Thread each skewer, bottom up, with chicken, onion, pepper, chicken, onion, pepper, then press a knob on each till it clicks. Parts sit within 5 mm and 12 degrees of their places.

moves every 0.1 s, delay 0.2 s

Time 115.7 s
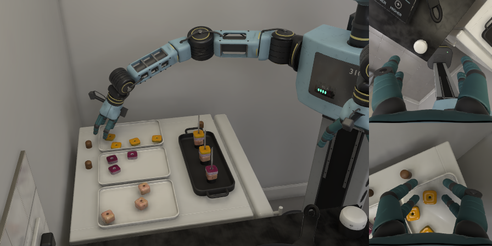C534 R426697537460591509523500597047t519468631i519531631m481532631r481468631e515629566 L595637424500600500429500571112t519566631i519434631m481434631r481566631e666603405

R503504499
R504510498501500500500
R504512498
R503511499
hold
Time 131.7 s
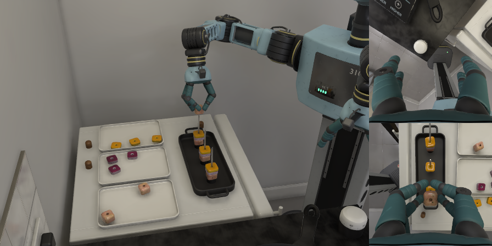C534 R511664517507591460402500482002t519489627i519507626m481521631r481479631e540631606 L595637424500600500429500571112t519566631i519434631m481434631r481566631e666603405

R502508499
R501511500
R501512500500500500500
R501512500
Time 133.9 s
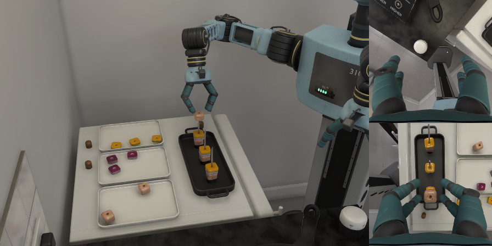C534 R511663516507591460401500483037t519474631i519526631m481527632r481473631e539631606 L595637424500600500429500571112t519566631i519434631m481434631r481566631e666603405

hold
hold
R502499500
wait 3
R501501500t500505500i500494500m500493499r500506500
R501502500t500511500i500488500m500487499r500512500
R501504500t500511500i500488500m500488500r500512500
R501505500t500502500i500496499m500495499r500504499
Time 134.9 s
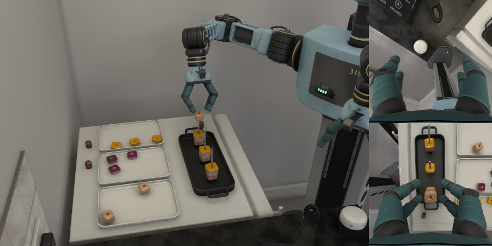C534 R512664516507591460401500483027t519479631i519522631m481521631r481479631e539631606 L595637424500600500429500571112t519566631i519434631m481434631r481566631e666603405

R502511500t500505498i500491497m500491497r500509497
R502518500t500501499i500497499m500498499r500503499
R502531500t500505499i500493498m500494498r500507498
R501542501t500506498i500491497m500492497r500509497e504504502
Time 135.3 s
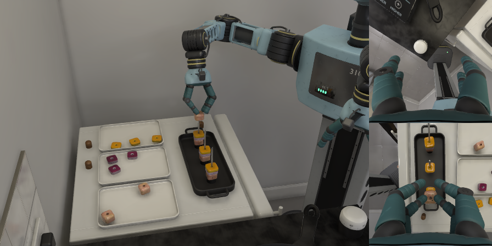C534 R512666516507591460401500483011t519485630i519512630m481512629r481488629e540631606 L595637424500600500429500571112t519566631i519434631m481434631r481566631e666603405

R501545501t500506498i500491497m500491497r500509497e503505501
R500539501t500505499i500493498m500493498r500507498
R501527502
hold
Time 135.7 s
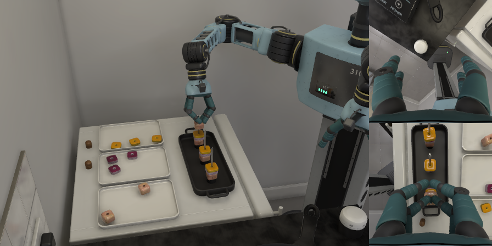C534 R512678516507591460401500483000t519491628i519505627m481508628r481493628e541632607 L595637423500600500429500571112t519566631i519434631m481434631r481566631e666603405

Rt500495503i500509504m500507504r500492504
Rt500495502i500509503m500508504r500490504
Rm500509505r500489505
Rr500489504
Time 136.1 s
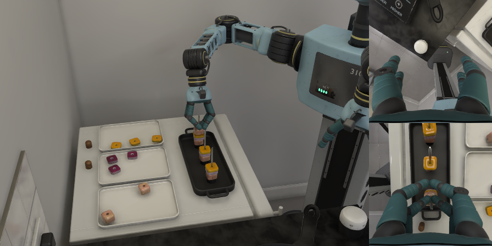C534 R512681516506591460401500483006t519488631i519510630m481510629r481492629e541632607 L595637424500600500429500571112t519566631i519434631m481434631r481566631e666603405

R500504501t500494501i500507501m500515504r500482504
R500501501t500486500i500514500m500526502r500471502
R500497501500500499500t500487500i500513500m500529501r500469501
R500495500500498499500m500527500r500482500
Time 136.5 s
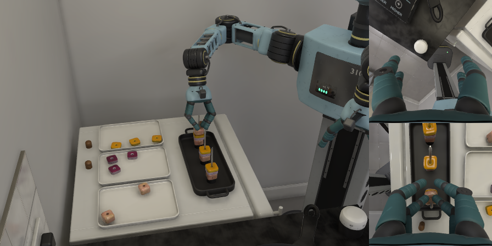C534 R512681516506592460401500483022t519481631i519518631m481516631r481481631e541632607 L595637424500600500429500571112t519566631i519434631m481434631r481566631e666603405

R500493500500495500500m500505499r500501499
R502494501500493500500m500493500r500508500
R502496501500491500500m500490500r500508500
R502496501500491500500
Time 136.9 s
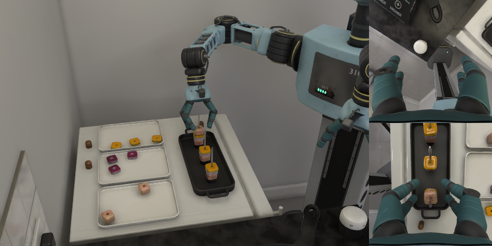C534 R512679516509591461402500480039t519472631i519527631m481535631r481468631e541632607 L595637424500600500429500571112t519566631i519434631m481434631r481566631e666603405

R502497501500491500500
R501497501500491500500
R502498501500492500500
R502503501
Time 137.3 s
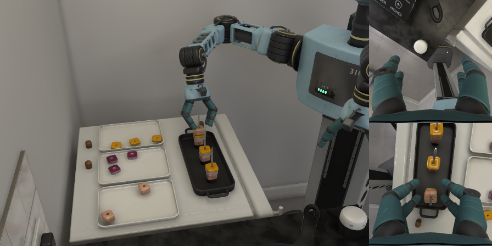C534 R512679517513591462405500470039t519472631i519527631m481528631r481472631e540631606 L595637424500600500429500571112t519566631i519434631m481434631r481566631e666603405

R502510501
R501515501
R501516500500499500500
R501512501
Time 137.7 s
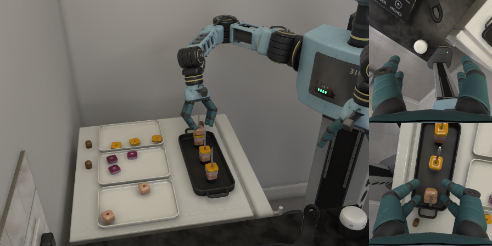C534 R512681517514591462406500466039t519472631i519527631m481528631r481472631e539631606 L595637424500600500429500571112t519566631i519434631m481434631r481566631e666603405

hold
hold
hold
R502500500
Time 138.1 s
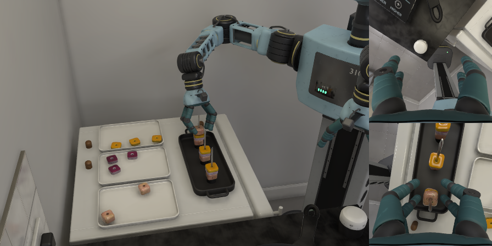C534 R512684517515591462406501465039t519472631i519527631m481528631r481472631e539631606 L595637424500600500429500571112t519566631i519434631m481434631r481566631e666603405

hold
Rt500506500i500494500m500493500r500507500
R501500500t500512500i500488500m500487500r500513500
R501501500t500512500i500488500m500488500r500512500
Rt500501499i500497499m500496498r500503498
Rt500500498i500496497m500491496r500508496
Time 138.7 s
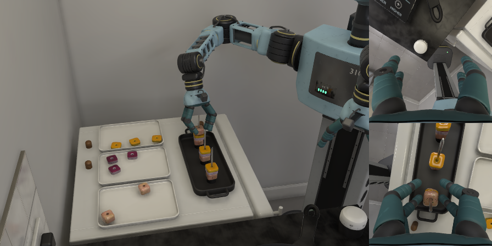C534 R512684517515591462406501465024t519481631i519520631m481523632r481478632e539631606 L595637424500600500429500571112t519566631i519434631m481434631r481566631e666603405

R501501500t500503497i500491496m500485494r500514494
Rt500505498i500490496m500484494r500515495
hold
Ri500497499r500514495
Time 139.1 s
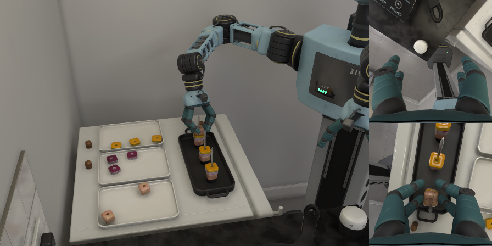C534 R512684517515591462406501465012t519484629i519512628m481522631r481479631e539631606 L595637424500600500429500571112t519566631i519434631m481434631r481566631e666603405

R501500501500501500500
R501499500500505500500
R500499500500511500500i500501500
R500499500500515501500
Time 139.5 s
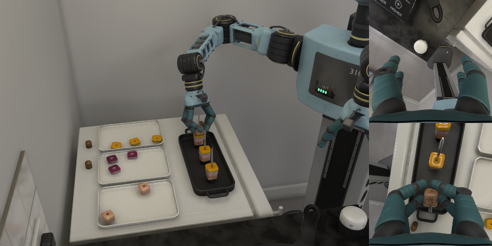C534 R512684517515591462406501465005t519486628i519508627m481521631r481479630e539631606 L595637424500600500429500571112t519566631i519434631m481434631r481566631e666603405

R500499500499517501500
R500499500499513500500
hold
R501499501500504500500
